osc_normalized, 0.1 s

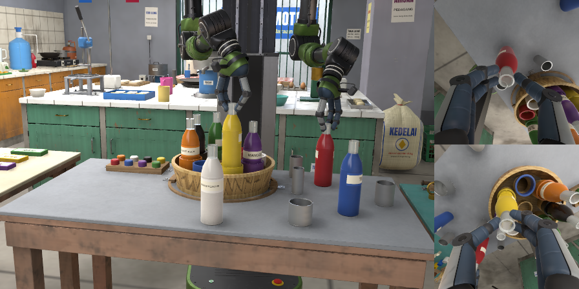R 525 -72 1026, 0 -1 -100, -61 -79 1, 13, tips 0 -17 144, 12 13 146, -12 13 146. L 414 226 954, 0 0 -100, 75 -66 0, 23, tips 0 21 145, 12 -21 146, -12 -19 147. Base. Camera 1805 -100 1210, -97 -1 -23, -1 100 1

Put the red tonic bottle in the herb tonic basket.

[0.000, -0.001, -0.087, 0.000, 0.000, 0.000, 1.00, 0.000, 0.000, 0.000, 0.000, 0.000, 0.000, 0.000, 0.000, 0.000, 0.000, 0.000, 0.000, 0.000, 0.000, 0.000, 0.74, 0.000, 0.010, 0.000, 0.000, 0.008, 0.000, 0.000, 0.009, 0.000, 0.000, 0.000, 0.000]
